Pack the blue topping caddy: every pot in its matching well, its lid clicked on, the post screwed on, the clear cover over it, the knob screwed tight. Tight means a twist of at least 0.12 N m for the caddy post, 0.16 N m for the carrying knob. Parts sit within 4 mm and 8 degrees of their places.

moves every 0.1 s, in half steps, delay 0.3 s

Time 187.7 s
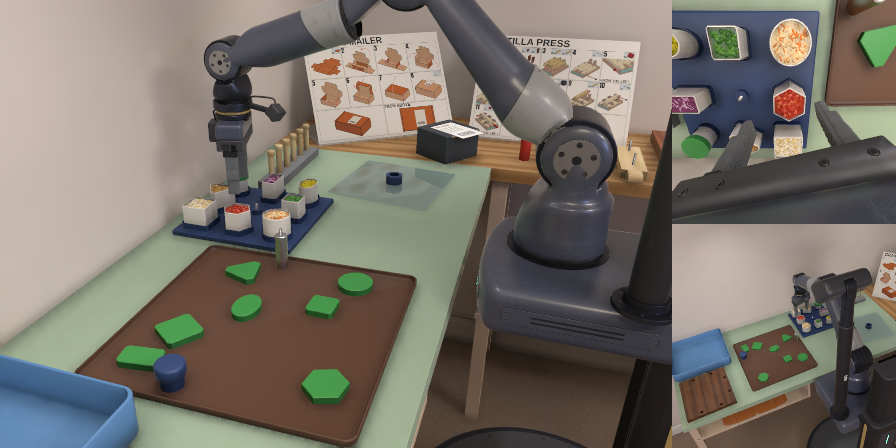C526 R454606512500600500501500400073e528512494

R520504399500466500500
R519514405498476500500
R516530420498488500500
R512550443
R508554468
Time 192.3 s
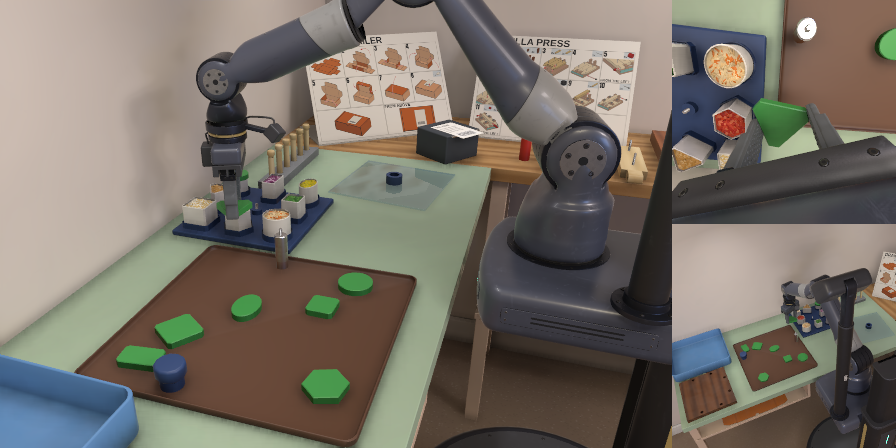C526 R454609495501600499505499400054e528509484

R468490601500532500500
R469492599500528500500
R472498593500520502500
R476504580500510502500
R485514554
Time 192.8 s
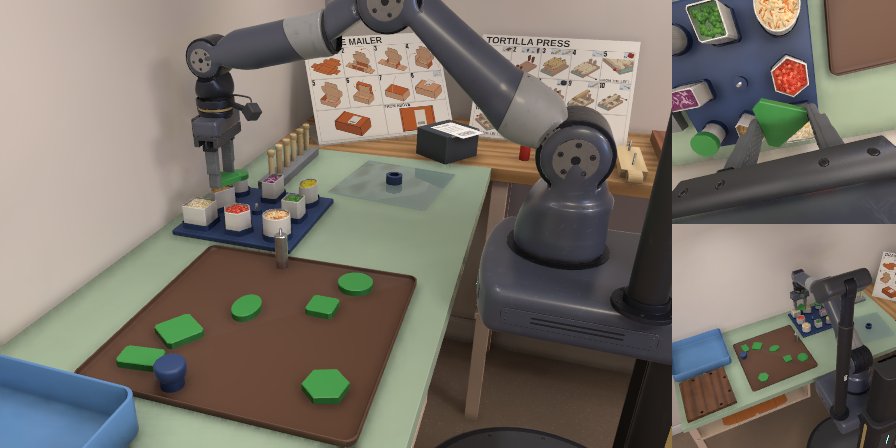C526 R444606523501600499475500403054e522521498

R493520526
R498512509
R500504502
R502498500
hold
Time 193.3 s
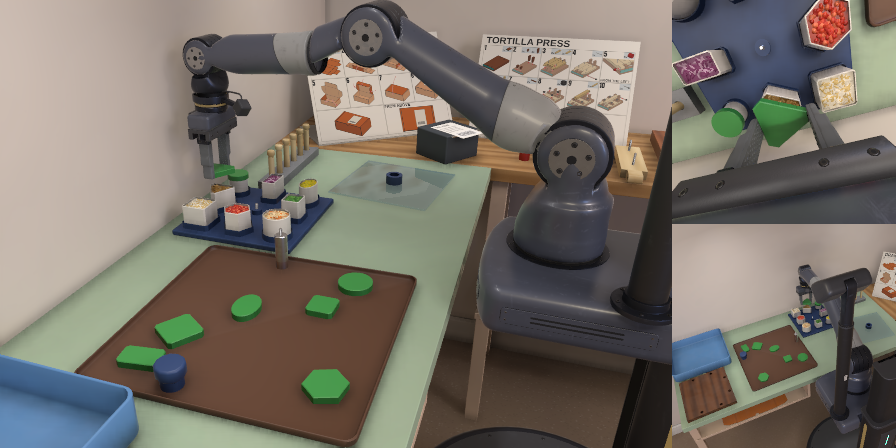C526 R439610538501600499468499405054e516535507

R502500500
R502514500
R502528500
R502532500
R502530500
R502526500
R502518500
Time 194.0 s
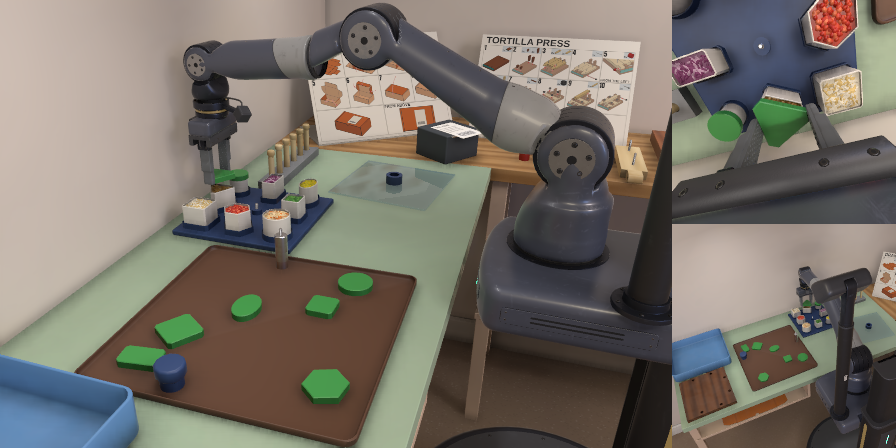C526 R439613539500600499468500405054e516537508

hold
hold
R502500500
hold
hold
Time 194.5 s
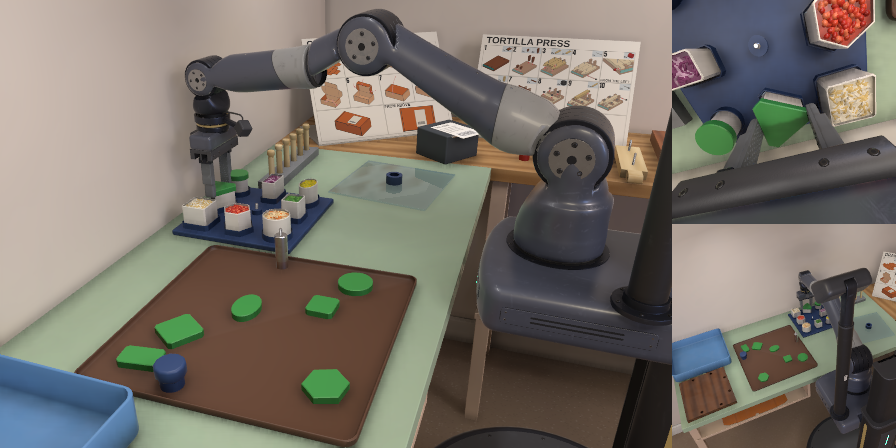C526 R439619538500600499468500405054e515539508

R502504500
R502510500
R502512500500502500500
R502516500
R502514502500500500500
hold
R502508502
R502500502
hold
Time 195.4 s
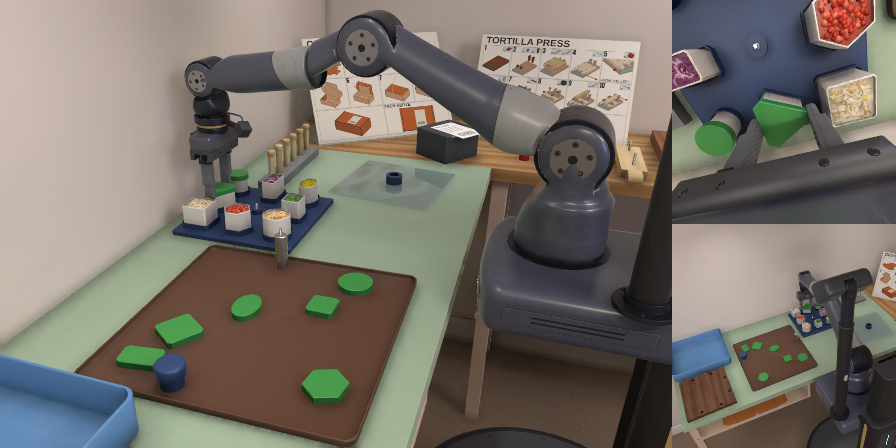C526 R439619538501600500468500405054e515539508

hold
R502500502500500500510
hold
hold
R502498500500500502500
R502488500
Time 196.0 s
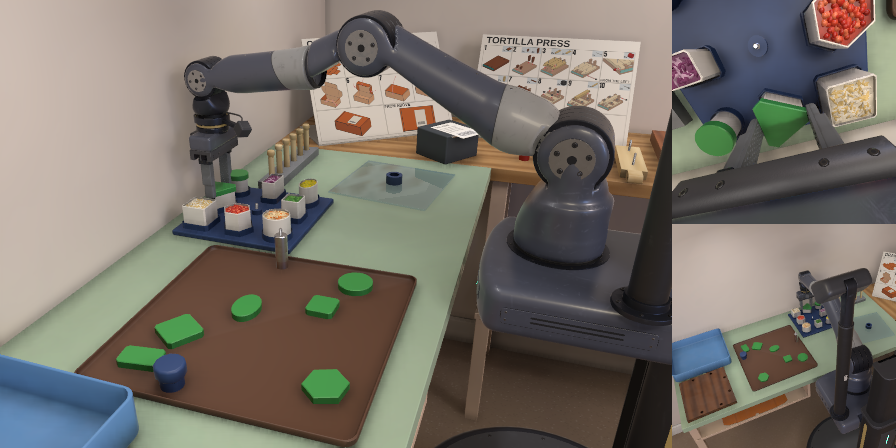C526 R439619538501600499468500405054e515539508

R502474500
R502462489500502500500
R503458471500508500500
R504464444500512500500
R503478418500516500500
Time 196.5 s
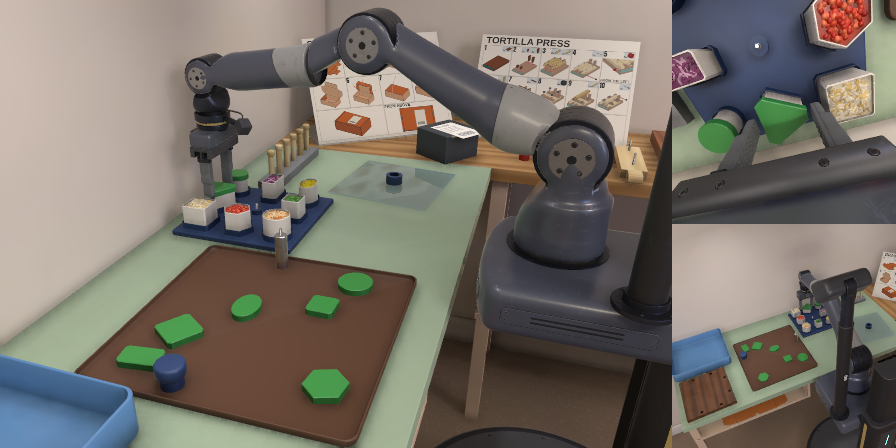C526 R439617539501600500468500405064e515538508

R504490402500518500510
R505496393500518500500
R505498393500518500500
R505500393498518500500
R505500395498518500500
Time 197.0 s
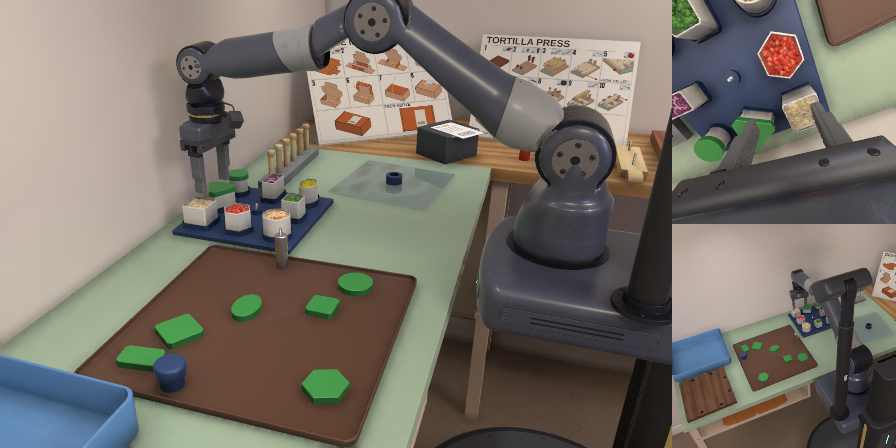C526 R440610521500600500456500410069e518527498

R505500395498518500500
R505500393500518500500
R505498393500518500500
R505500393498518500500
R505500395498518500500
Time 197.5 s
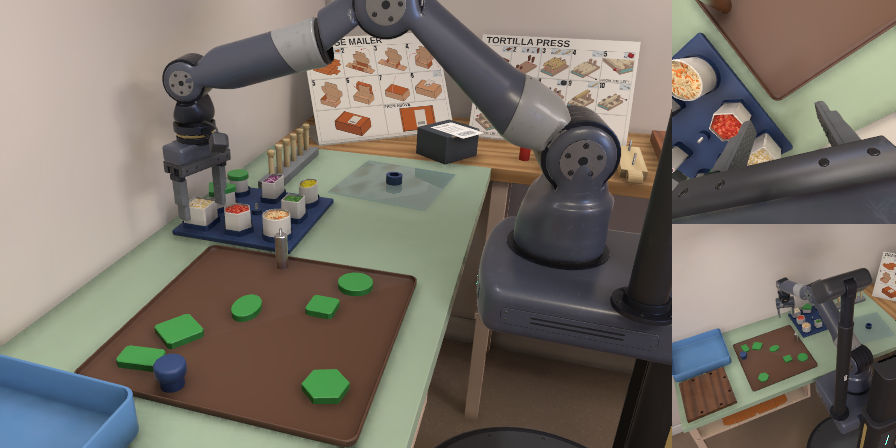C526 R441610492500600500441500419074e519520484

R505498395500518500500
R505498393500518500500
R505500395498518500500
R505504395498516500500
R505514404498510500500
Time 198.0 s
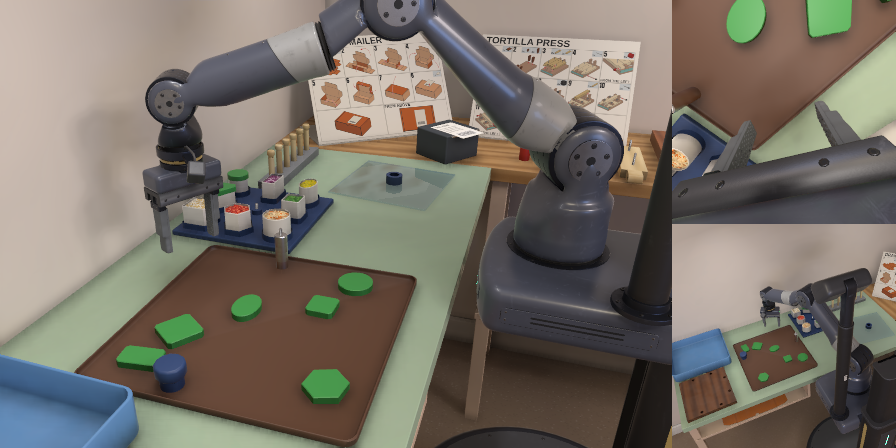C526 R442611465500600500429500429074e520519469

R506530420
R505536448
R504534475
R501524494
hold
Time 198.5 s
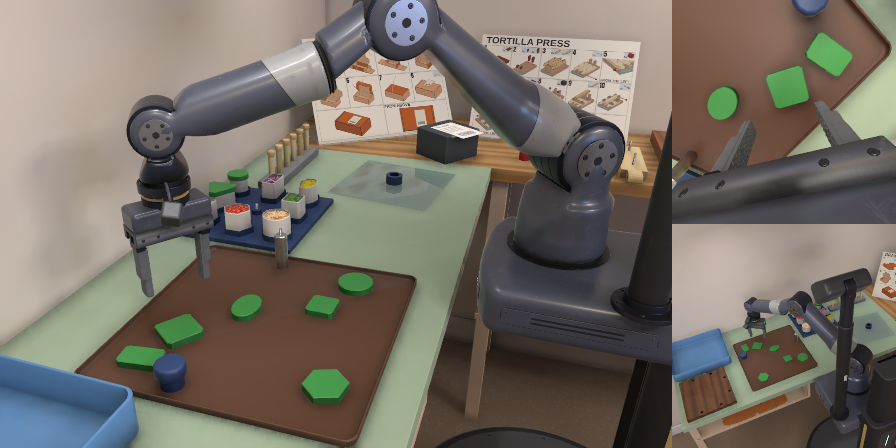C526 R443614435500600500420500440074e519523456

R502500502
hold
hold
R502510502
R500524502
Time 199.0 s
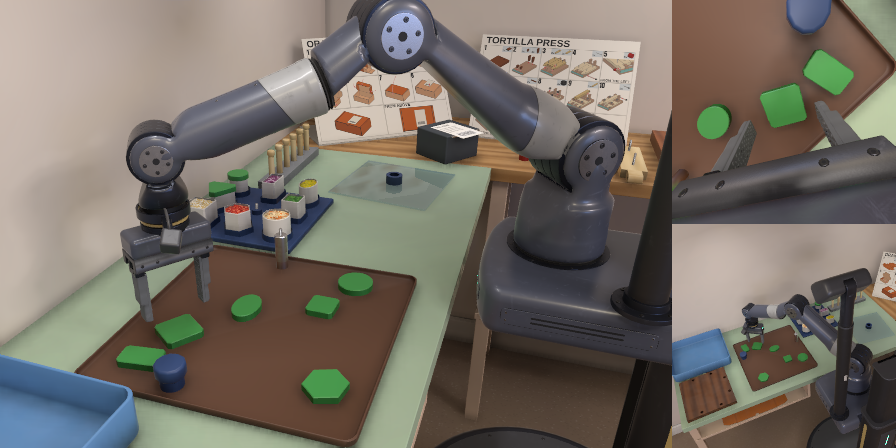C526 R443620432500600499420500439074e517526454

R500536502
R502540502
R502534502
R502524502
R502510502
hold
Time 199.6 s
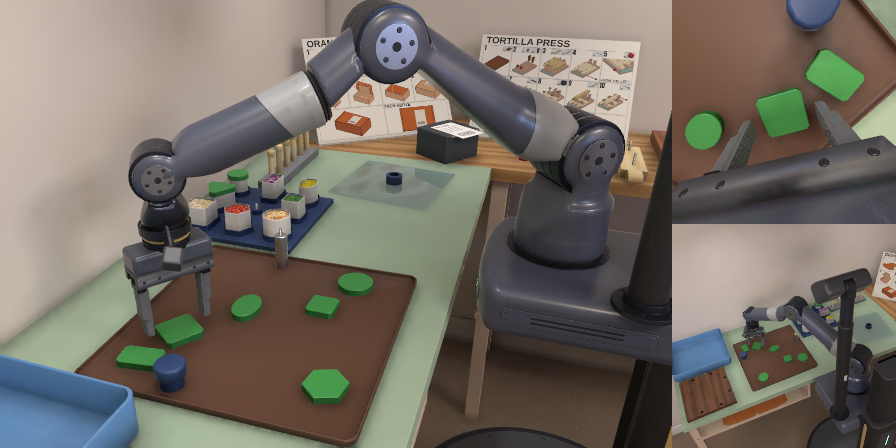C526 R443627432500600499421500439074e515530454

hold
R502498502500500500468
hold
hold
hold
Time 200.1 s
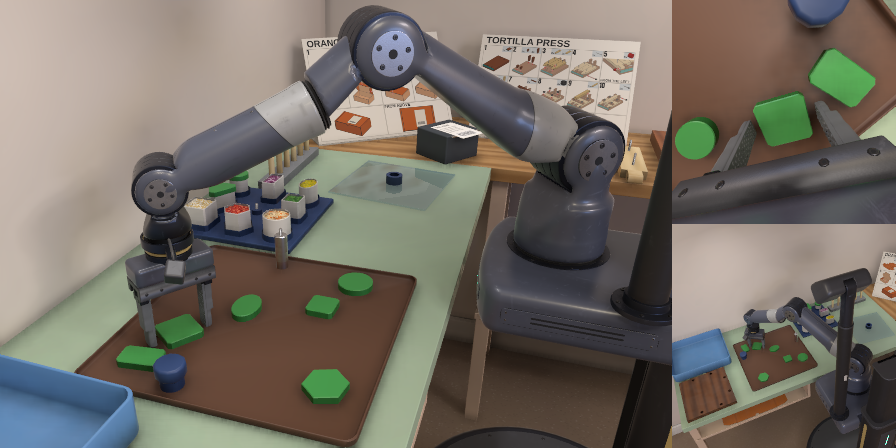C526 R443631432500600499421500439074e515531454

hold
hold
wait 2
R502482502
R502464502
R501440508500494500500
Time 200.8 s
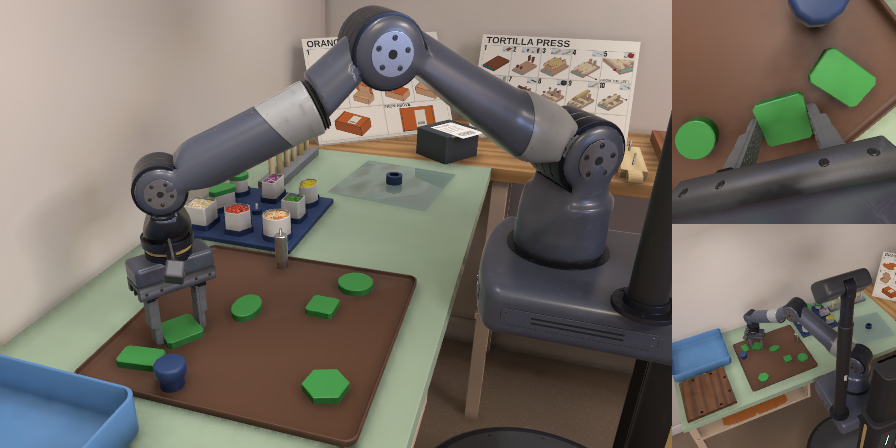C526 R443631432500600499421500439055e515532454

R499424516500486500500
R497424539500482500500
R497438562500482500500
R495458584500482500500
R494476599500480500500
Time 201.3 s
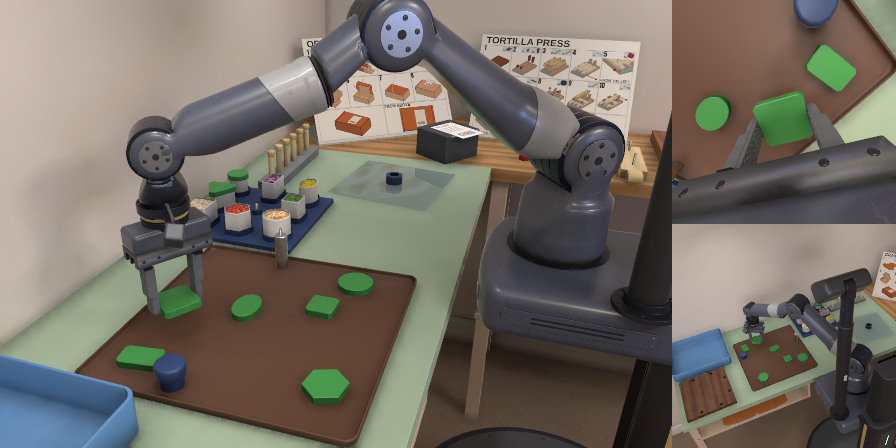C526 R443617435500600499425500434055e517526455

R491488605502480500500
R491490605502480500500
R492492603500480500500
R493492605500480502500
R493490605500482502500
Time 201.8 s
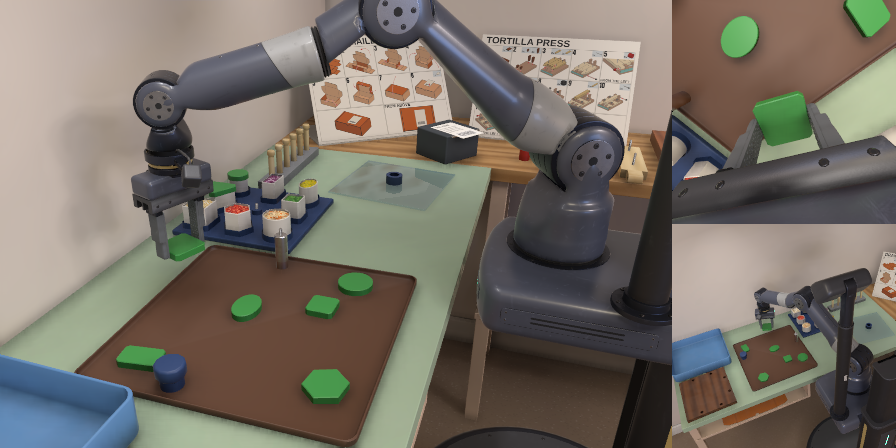C526 R440609460501600499438500421055e519521467

R491490605500482500500
R491490605502480500500
R493492605502480500500
R493490605500480500500
R492494603500482500500
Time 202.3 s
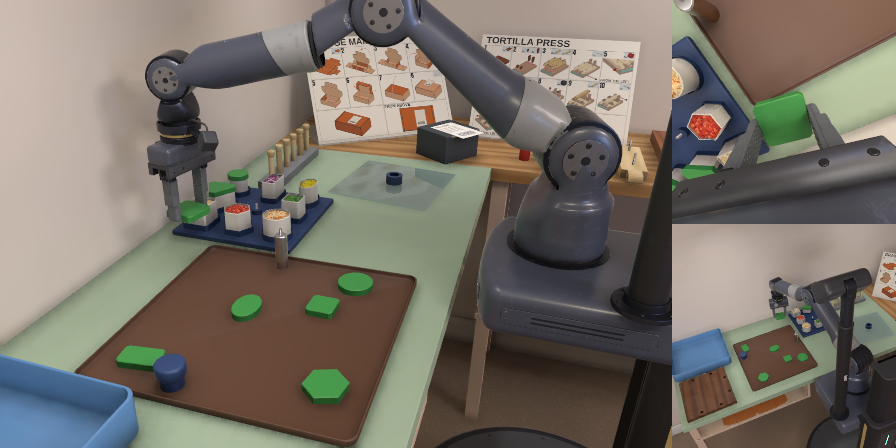C526 R437607488501600499454499411055e517522481

R493500593502488502500
R494508580
R498516553
R499522527
R499512508
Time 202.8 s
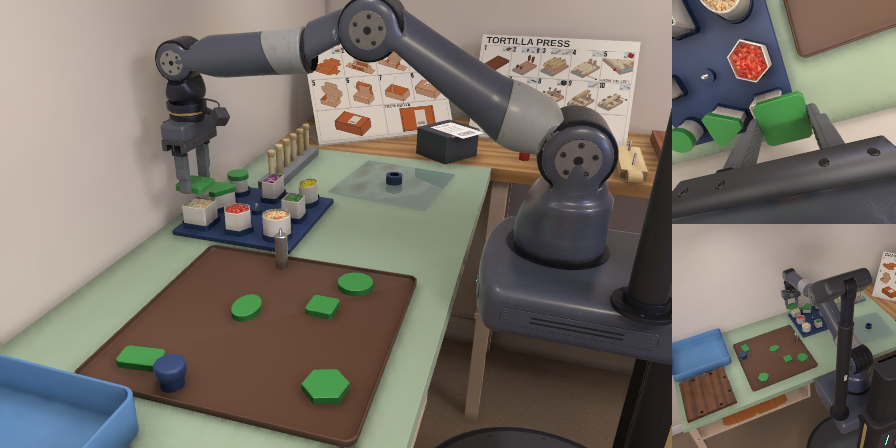C526 R434606515501600500468500405055e515530494

R502504502
hold
hold
hold
R502498500
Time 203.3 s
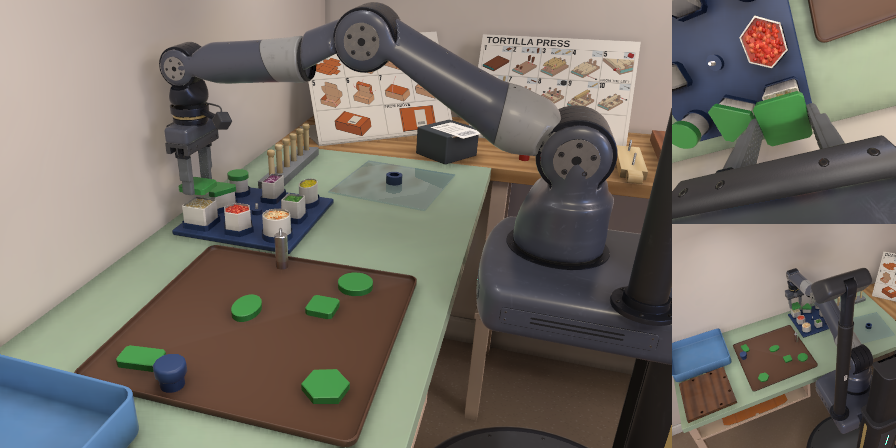C526 R433610521500600500468500405055e513535498

R502506500
R502522500
R502532500
R502532500
R502526500
R502522502
R502514502
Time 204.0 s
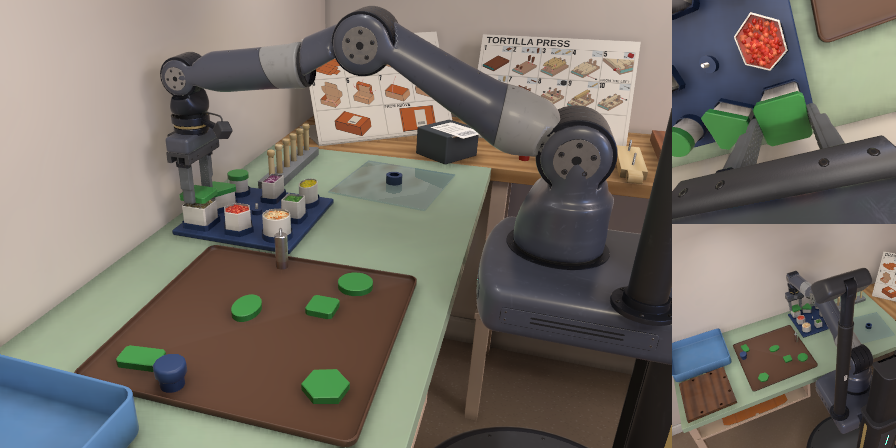C526 R433615520501600500468500405055e513536499

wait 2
R502504500
R502510500
R502512500
R502516500
hold
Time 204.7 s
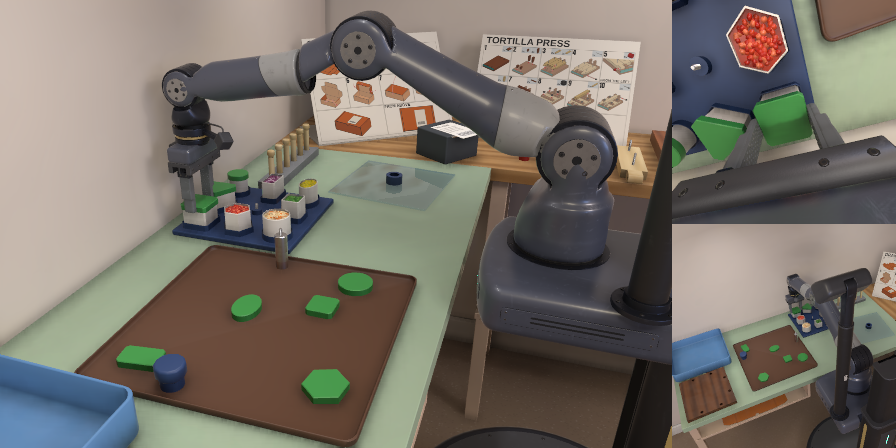C526 R433619521500600500468500405055e512538499

hold
R502508502
R502500502500500500500
hold
hold
R502500502500500500510
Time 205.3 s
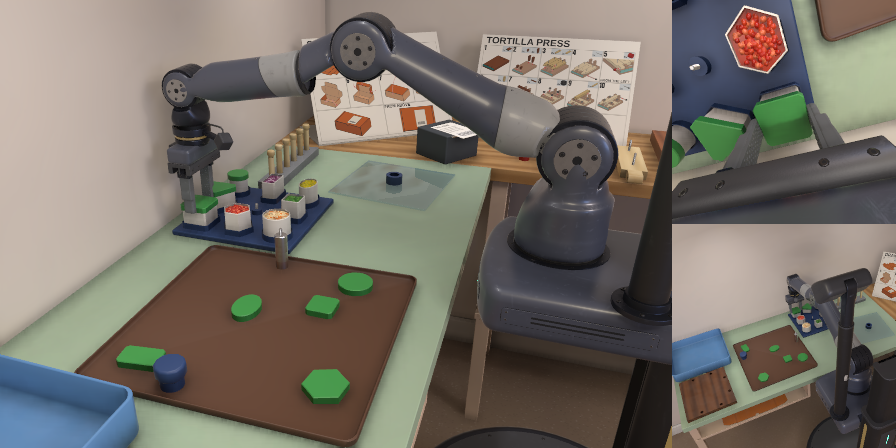C526 R433619520501600500468500405055e512539499

hold
hold
R502496500
R502494500
R502482500
R504468499
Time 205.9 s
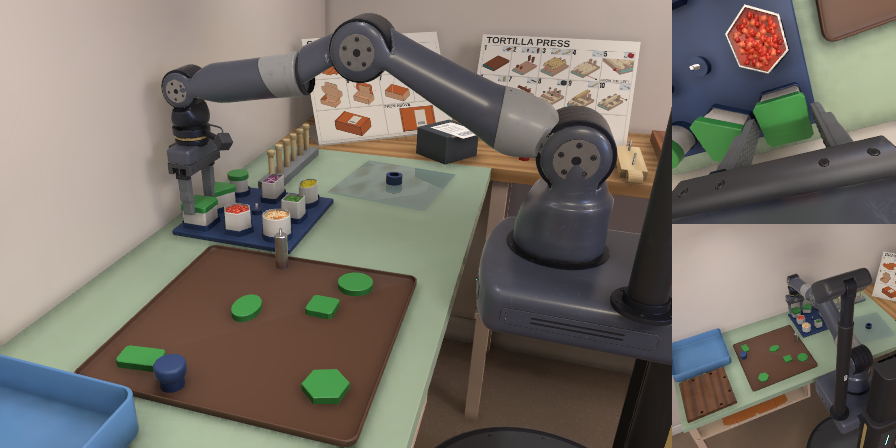C526 R433620521501600499468500405065e512539499

R510452490
R518444478
R537452459
R554470439500500500497
R564484427
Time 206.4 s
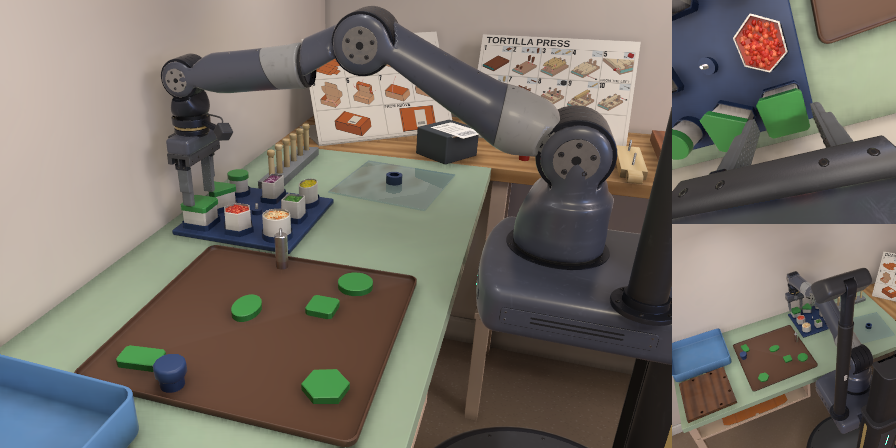C526 R433615520501600499468500405065e513535498

R567494423
R569498422
R569498422
R569498420
R567498421
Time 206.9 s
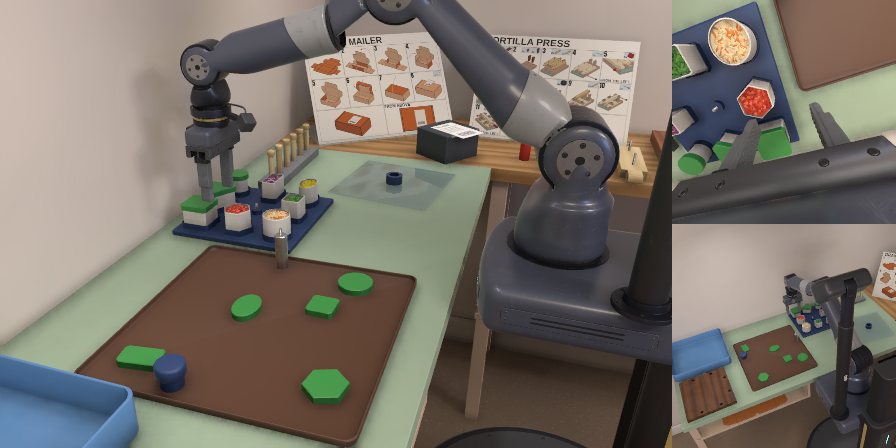C526 R448606503500600500468500405062e524514489

R569498422
R569498422
R567498423
R567498423
R569498422
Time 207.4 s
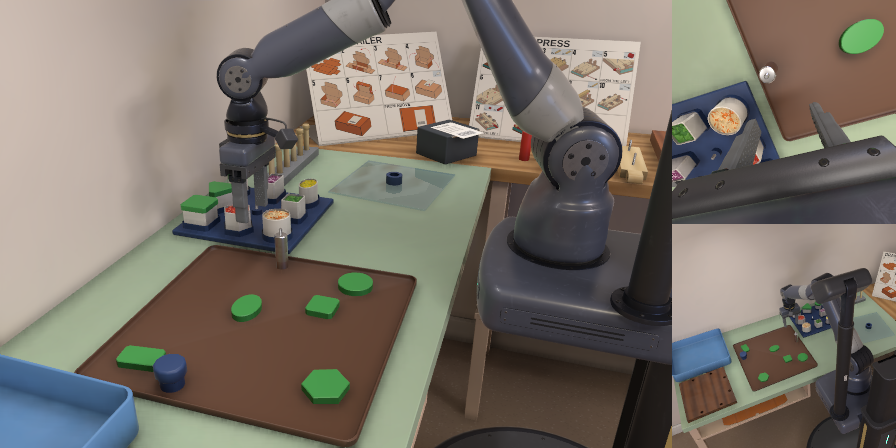C526 R464606484500600500468500405062e537501479

R567500423
R564510427
R559524434
R544542449
R527554469
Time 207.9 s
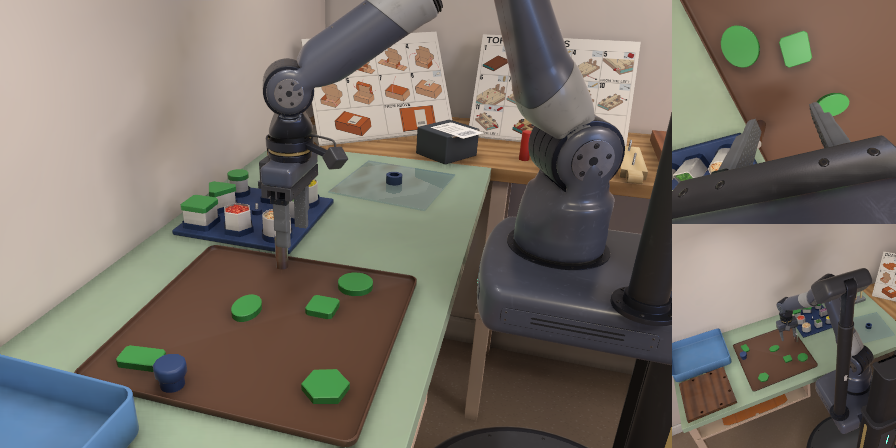C526 R485606460500600500468500405062e549493470

R514548485
R508534497
R502516502
hold
hold
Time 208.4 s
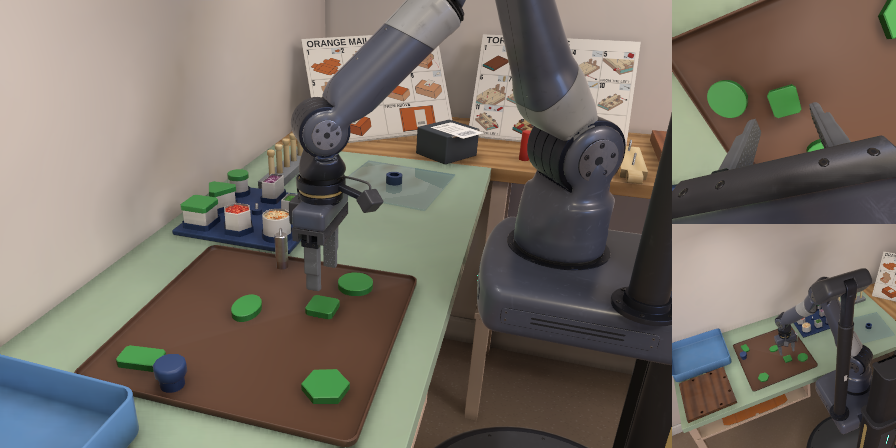C526 R495617448501600500468500405062e548495463

hold
R502512502
R500526502
R500538502500502500500
R500542500
R502534500
